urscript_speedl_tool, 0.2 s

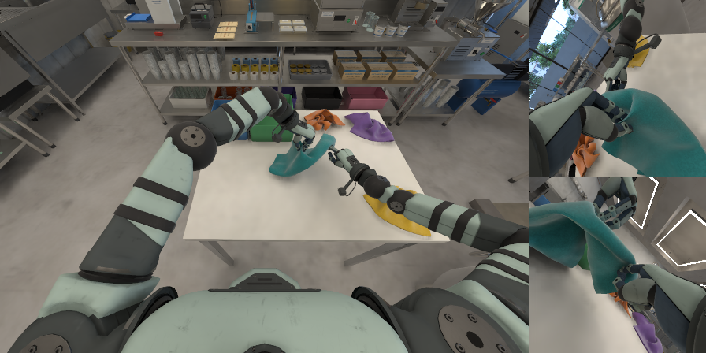R 261 539 441, -23 78 58, -26 -63 73, 0, tips 27 65 79, 24 92 102, 4 34 54, -9 32 50. L 138 476 441, 8 100 -1, -100 8 1, 4, tips 12 -24 105, 18 -42 105, 3 -41 106, -10 -39 103. Base. Head 0 56. Camera 1411, 0 83 56, 100 0 0

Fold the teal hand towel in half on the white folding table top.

speedl(in_tool([-0.023, -0.008, -0.007, 0.00, 0.00, 0.00]), a=5) # right
rq_move(255) # right
set_thumb([0.000, 0.000, 0.000]) # right
set_index([0.000, 0.000, 0.000]) # right
set_middle([0.000, 0.000, 0.000]) # right
set_ring([0.000, 0.000, 0.000]) # right
speedl(in_tool([0.008, -0.017, 0.018, -0.04, -0.02, 0.01]), a=5) # left
rq_move(254) # left
set_thumb([0.000, 0.000, 0.000]) # left
set_index([0.000, 0.000, 0.000]) # left
set_middle([0.000, 0.000, 0.000]) # left
set_ring([0.000, 0.000, 0.000]) # left
set_base([0.000, 0.000, 0.00])
set_head([0.00, 0.00])
